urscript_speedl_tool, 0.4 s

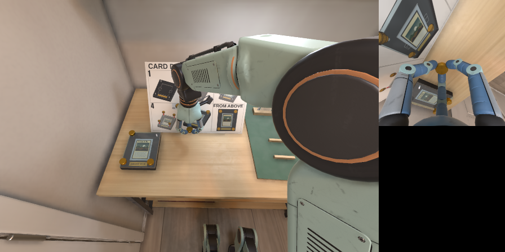R 0 490 369, 1 100 0, 4 0 -100, 20, tips 0 -19 146, 16 9 145, -14 8 146. Base. Camera 571, 0 79 62, 100 0 0

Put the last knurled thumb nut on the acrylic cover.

speedl(in_tool([-0.258, -0.025, 0.013, 0.00, 0.00, -0.87]), a=5)
rq_move(246)
set_thumb([0.000, 0.000, 0.000])
set_index([0.000, 0.000, 0.000])
set_middle([0.000, 0.000, 0.000])
set_base([0.000, 0.000, 0.000])
